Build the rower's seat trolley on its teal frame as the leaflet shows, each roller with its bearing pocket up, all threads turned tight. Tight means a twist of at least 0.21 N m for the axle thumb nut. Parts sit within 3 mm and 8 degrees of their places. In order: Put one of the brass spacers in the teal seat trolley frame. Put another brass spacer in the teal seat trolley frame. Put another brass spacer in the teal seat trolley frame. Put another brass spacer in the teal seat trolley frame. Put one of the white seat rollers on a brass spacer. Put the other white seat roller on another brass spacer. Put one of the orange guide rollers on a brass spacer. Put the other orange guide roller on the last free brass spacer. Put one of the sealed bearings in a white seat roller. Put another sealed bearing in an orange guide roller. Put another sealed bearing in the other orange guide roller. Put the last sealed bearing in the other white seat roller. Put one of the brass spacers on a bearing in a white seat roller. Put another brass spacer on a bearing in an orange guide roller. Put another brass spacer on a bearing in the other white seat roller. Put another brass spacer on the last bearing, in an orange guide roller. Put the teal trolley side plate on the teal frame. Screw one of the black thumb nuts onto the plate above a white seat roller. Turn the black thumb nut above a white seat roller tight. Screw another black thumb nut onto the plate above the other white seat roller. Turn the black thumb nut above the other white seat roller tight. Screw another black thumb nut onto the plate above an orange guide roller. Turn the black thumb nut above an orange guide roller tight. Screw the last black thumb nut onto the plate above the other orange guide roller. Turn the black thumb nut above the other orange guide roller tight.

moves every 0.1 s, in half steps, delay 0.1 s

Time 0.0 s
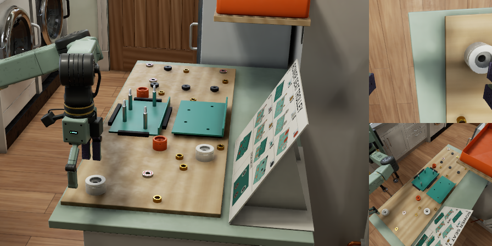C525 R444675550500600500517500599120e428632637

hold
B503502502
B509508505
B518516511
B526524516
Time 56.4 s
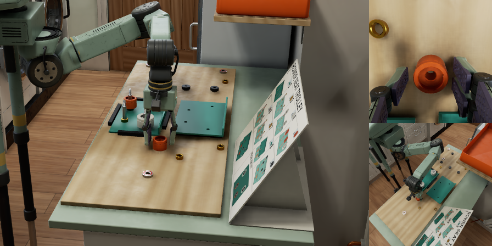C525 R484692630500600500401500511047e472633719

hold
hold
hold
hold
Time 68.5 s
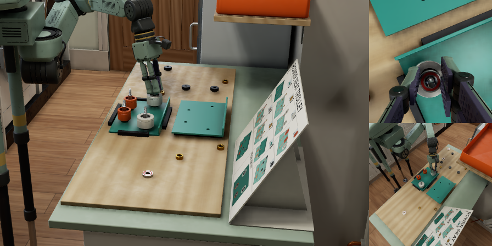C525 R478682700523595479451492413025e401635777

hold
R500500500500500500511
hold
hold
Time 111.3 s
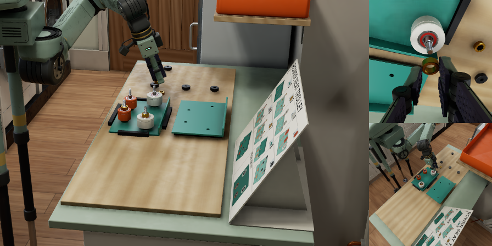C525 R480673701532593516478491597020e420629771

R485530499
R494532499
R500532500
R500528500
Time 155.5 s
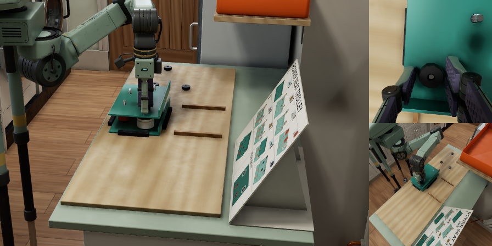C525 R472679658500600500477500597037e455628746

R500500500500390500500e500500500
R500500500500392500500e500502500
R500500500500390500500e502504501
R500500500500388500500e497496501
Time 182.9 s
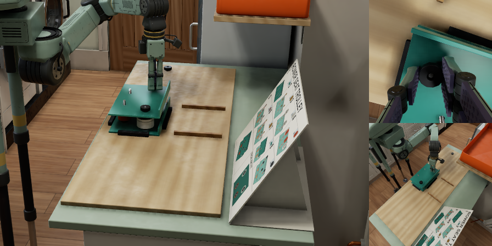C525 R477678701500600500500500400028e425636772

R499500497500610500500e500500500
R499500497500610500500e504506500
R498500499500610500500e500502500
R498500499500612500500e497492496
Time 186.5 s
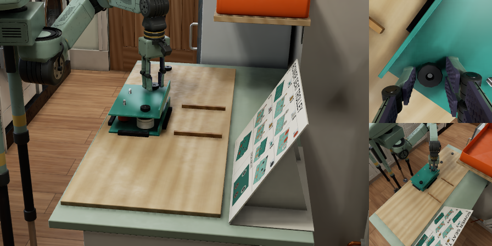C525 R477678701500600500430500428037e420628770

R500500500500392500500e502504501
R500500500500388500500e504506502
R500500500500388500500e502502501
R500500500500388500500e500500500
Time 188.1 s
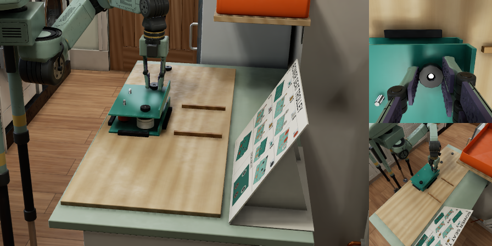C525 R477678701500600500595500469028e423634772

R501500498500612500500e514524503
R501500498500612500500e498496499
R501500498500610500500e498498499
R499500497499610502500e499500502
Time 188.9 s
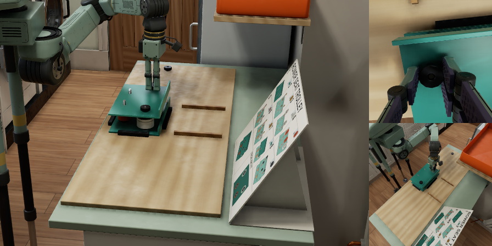C525 R477678701500600500459500409028e425637772

R498500499500608500500e501500498
R498500499502610501500e496490498
R498500499502610501500e501496498
R498500499500610500500e500500500
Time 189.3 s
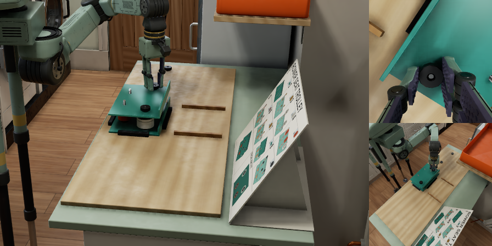C525 R477678701500600500405500469028e425637772

R498500499500610500500e498498499
R498500499500610500500e503504499
R497500501502610501500e500500500
R497500501502612501500e496490498
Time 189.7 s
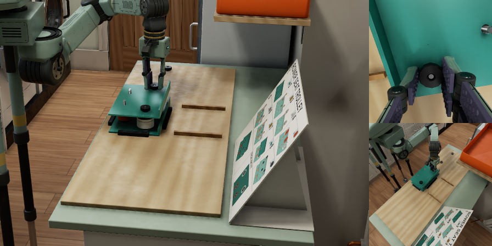C525 R477679700500600500413500549028e425637772

R497500501502612501500e500498500
R499500502502610501500e500498500
R499500502501610503500e503502499
R499500502502610501500e501498498
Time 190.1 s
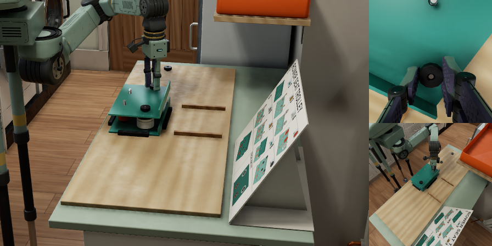C525 R477679700501600500477500597028e425637772

R499500502502612501500e511516501
R500500500500604500500e506510501
R500500500500566500500e498494499
hold
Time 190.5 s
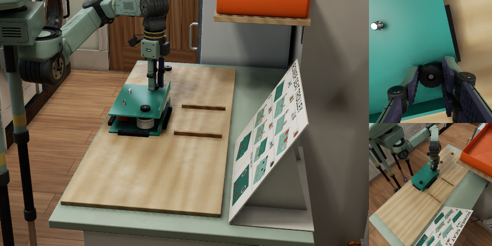C525 R477679701500600500551500586028e425638772

hold
hold
R500500500500454500510
R500500500500408500509e475452491
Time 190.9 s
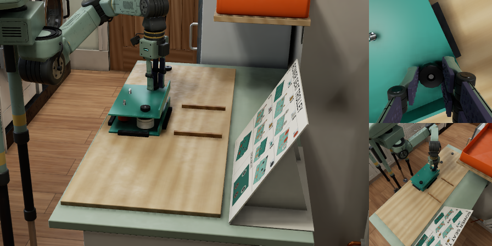C525 R477679701500600500551500586028e424636772

R500500500500392500500
R500498500500390500500e483468493
R502500501500390500500e493486496
R500500500500390500500e496494498
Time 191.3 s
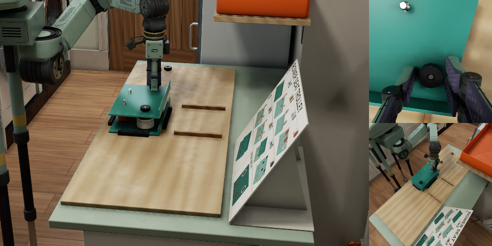C525 R477679701500600500472500596037e420628770

R500500500500392500500e501506503
R500500500500388500500e499500502
R500500500500388500500e497498501
R500500500501388498500e501506503
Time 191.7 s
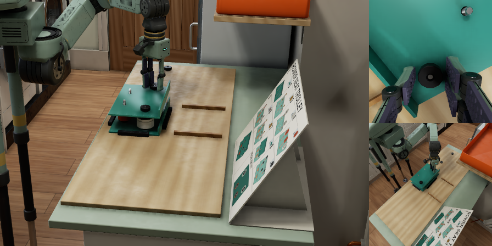C525 R477679701500600500410500544037e420628770

R500500500501390498500e499500502
R500500500500388500500e498496499
R500500500500390500500e504506502
R500500500498390499500e498500499
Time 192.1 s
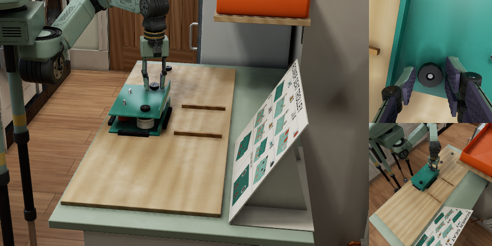C525 R477679701500600501407500463037e421628770

R500500500498392499500e496496500
R500500500500388500500e504506502
R500500500500392500500e501500498
R500500500500388500500e499496497
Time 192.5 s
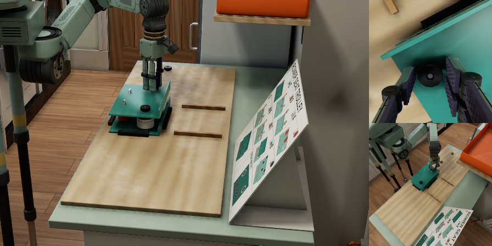C525 R477679701500600500465500406037e420628770

R500498500500390500500e504506502
R500500500500392500500e500498500
R500502500500388500500e498496499
R500500500500390500500e502504501
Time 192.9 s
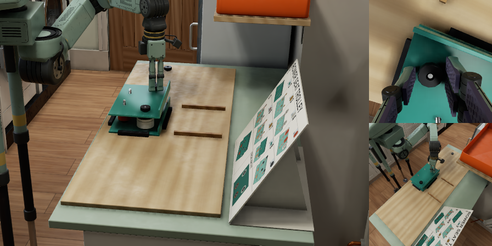C525 R477679701500600500545500411037e420628770

R500500500500388500500e500500500
R500500500500392500500e496494498
R498500499500390500500e498496499
R500500500500394500500e496494498
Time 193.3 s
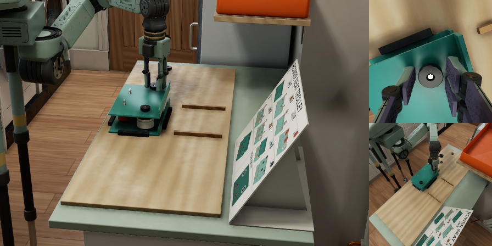C525 R477679701500600500596500473037e420627770

R500500500500434500500
R500500500500476500500
hold
hold
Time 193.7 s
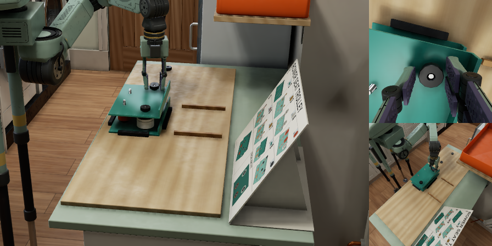C525 R477679701500600500599500513037e419626770

R500500500500542500482
R500500500500584500500e527550512
R500500500500602500500
R500502500500602500500
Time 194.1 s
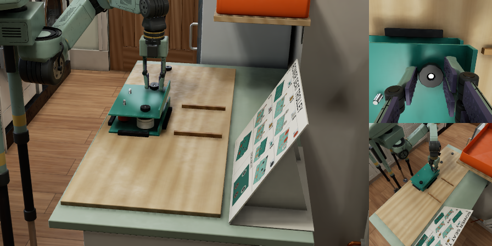C525 R477679701500600500596500473028e423634772

R500502500500602500500e511518501
R500500500500600500500e496494500
R500502500500602500500e501500498
R500502500500600500500e503504499
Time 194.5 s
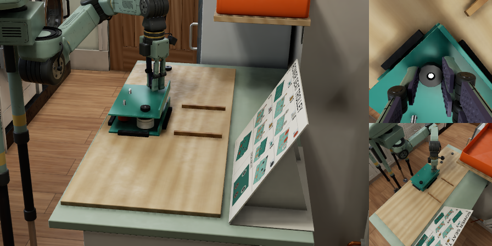C525 R477679701500600500552500414027e425637772

R500502500500602500500e504506500
R501502498500602500500e497496501
R501502498500600500500e501498498
R501502498500602500500e501498498
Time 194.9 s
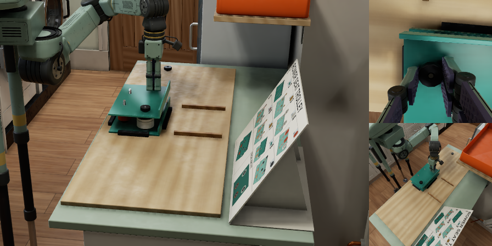C525 R477679701500600500478500402027e425637772

R501500498500600500500e498494499
R501500498500600500500e503500499
R499500497500602500500e503502499
R499500497500604500500e504506500
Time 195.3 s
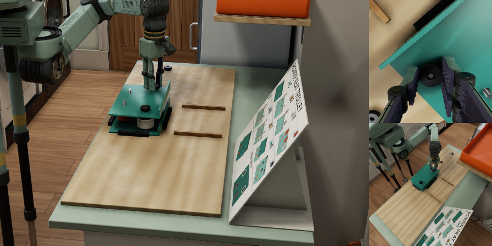C525 R477679701500600500417500444027e425637772

R499502497500600500500e498496499
R499502497500600500500e497496501
R498502499500600500500e498498499
R498502499500598500500e504510502
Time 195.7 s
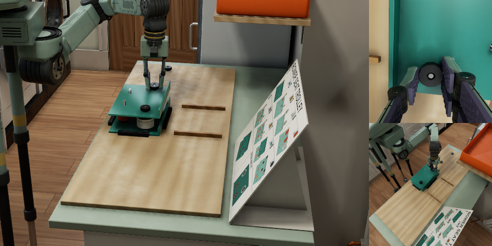C525 R477679701500600500401500517027e425637772

R498500499500582500500e498496499
R498500499500566500500
R498500499500558500500e504508502
R498500499500556500500e496492500
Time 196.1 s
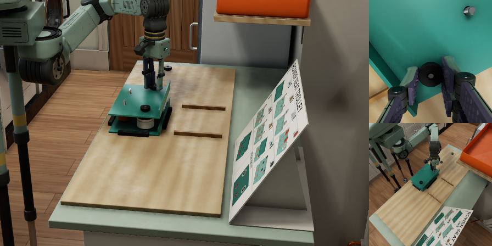C525 R477679701500600500427500569027e425638772

R498500499500556500500e496494500
R498500499500558500500e502506501
R497500501500558500500e496496500
R497500501500556500500e498498499
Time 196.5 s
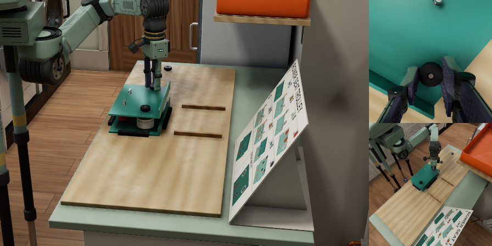C525 R477679701500600500463500593027e425637772

R497500501500556500500e502506501
R497500501500554500500e496492498
R497500501500542500500e491488500
R500500500500500500500e500500500
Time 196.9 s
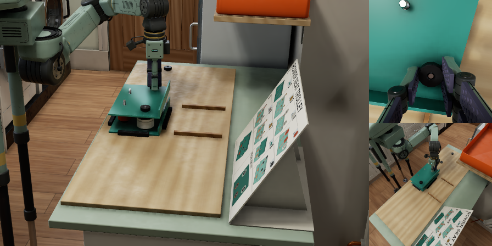C525 R477679700501600500501500600027e424636772

hold
hold
hold
hold
R500500500500500500500
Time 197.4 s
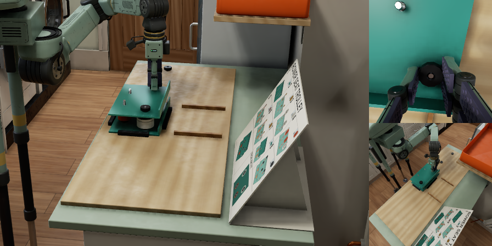C525 R477679700501600500499500600027e424636772

R500498500500510500500
R500498500500522500500
R500498500500528500500
R500498500500528500500e498496499
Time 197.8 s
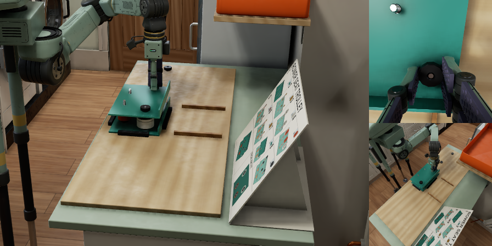C525 R477679700501600500510500599027e425638772

R500498500500518500500
hold
hold
R500498500500502500511
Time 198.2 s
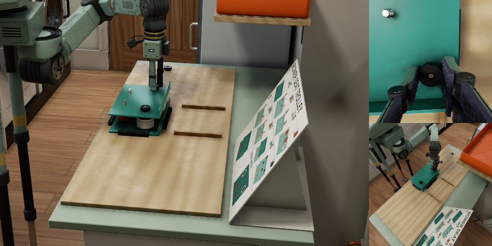C525 R477679700501600500517500599027e425637772

R499494502500500500500
R500474504500498500500
R501456512500494500514
R504460536500472500500
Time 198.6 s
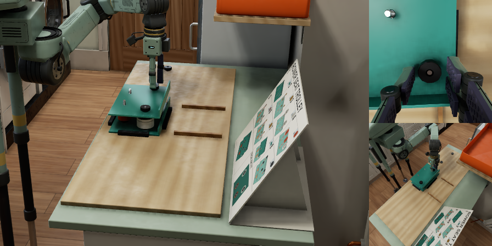C525 R477673702501600500515500599042e424635772

R504476561500448500500e450478510
R505492575500436500500e439482513
R507504581500434500500e440488511
R508512583500432500500e443492510
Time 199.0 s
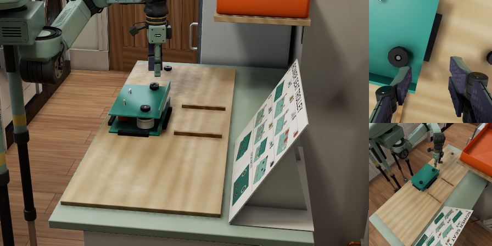C525 R478671717501600500472500596046e412631774

R508514583502432501500e448492509
R508514583502430501500e452490504
R507516581500432500500
R507516581501434498500
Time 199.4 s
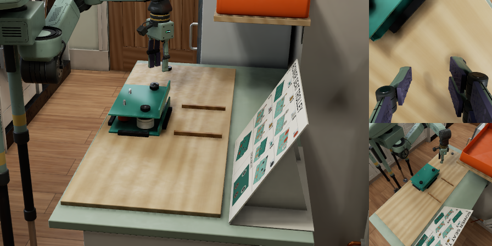C525 R480674735500600500428500569046e401630776

R508516583503432499500
R507514581500432500500
R507514581500432500500
R506514582503432499500
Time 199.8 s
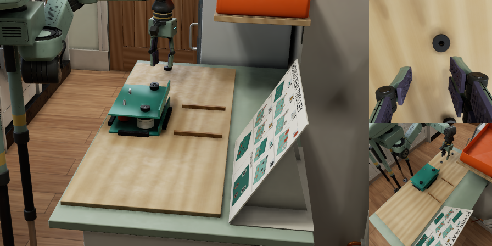C525 R482677753500600500403500524046e396629776

R508514583503432499500
R507514581500434500500
R506516582500432500500e498510504
R507516581501434498500e503520508
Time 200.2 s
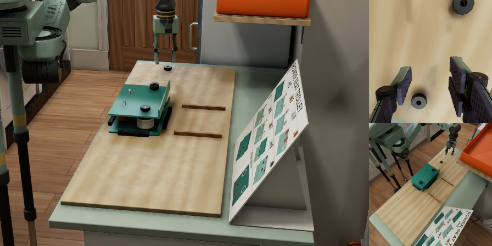C525 R483681771500600500404499472046e394630776

R508516579501434498500e505518507
R507522572503440499500
R504526556502452501500
R503522533500472500500
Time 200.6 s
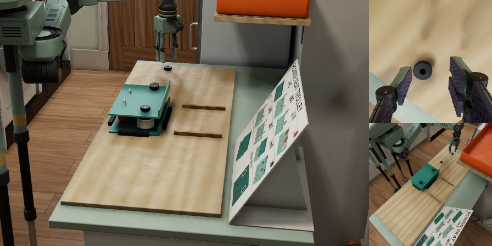C525 R485685786499600500425499434046e396633777

R503514511501492498500
R502508501
hold
hold
